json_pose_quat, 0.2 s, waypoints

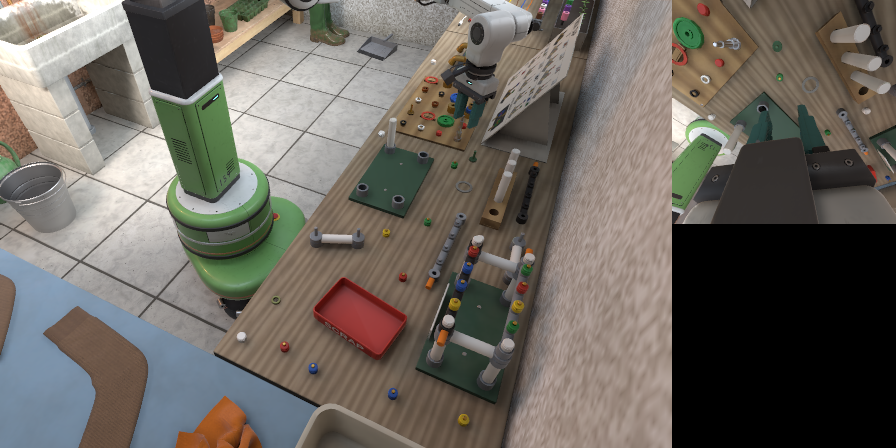R 778 61 177, -1 0 -100, 86 -50 -1, 39. Base. Camera 895 -963 837, -29 61 -74, 90 43 1
{"arm": {"position": [0.778, 0.061, 0.177], "rotation": [0.002, -0.867, -0.499, 0.007], "gripper": 0.039}, "base": [0.000, 0.000, 0.000]}

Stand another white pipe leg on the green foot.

{"arm": {"position": [0.830, 0.063, 0.166], "rotation": [0.001, -0.867, -0.499, 0.004]}}
